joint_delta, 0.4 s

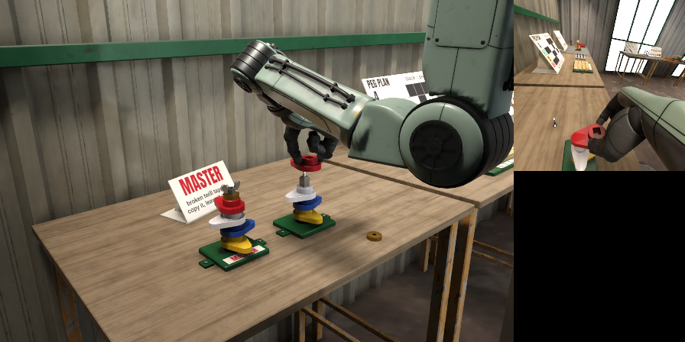R joints -16 -4 112 -47 -105 116, 484 -61 179, 40 -14 -90, -28 -96 3, 16, tips 20 32 148, 20 81 150, 8 54 76, -13 52 68. Torso joints 820. Base. Camera -238 414 427, 86 -42 -31, -44 -90 -3

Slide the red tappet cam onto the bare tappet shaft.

R517529441496542519485t501516496i503481495m500499501r500500500 B500500500
